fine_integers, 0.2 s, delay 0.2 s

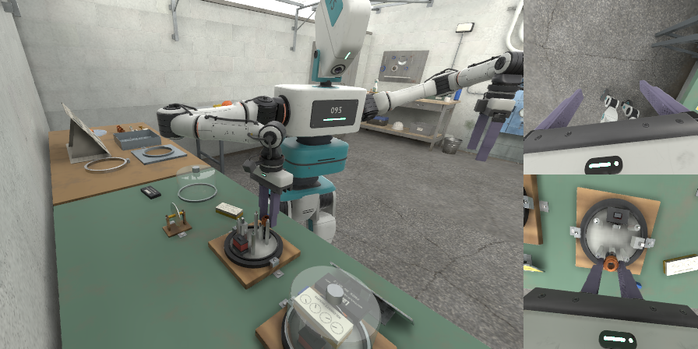R 306 -328 944, 0 -1 -100, -96 -26 0, 32. L 445 347 1134, 0 0 -100, 60 -80 0, 128. Base. Camera 847 -602 1363, -83 38 -41, 40 92 3
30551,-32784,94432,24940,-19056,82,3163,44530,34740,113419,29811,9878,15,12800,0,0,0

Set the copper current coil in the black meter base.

30604,-32838,93455,24941,-19057,85,2192,44534,34738,113424,29813,9876,17,12800,-9,-5,-1
